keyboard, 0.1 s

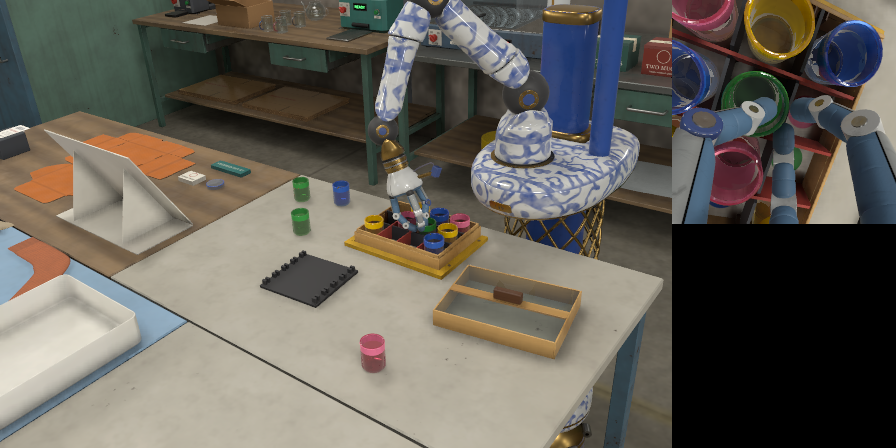R 142 817 1486, 30 91 -29, -75 3 -67, 13, tips 0 -15 147, 12 7 146, -12 7 146. Base. Camera 887, -4 47 88, 100 8 0

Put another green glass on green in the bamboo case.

> r11
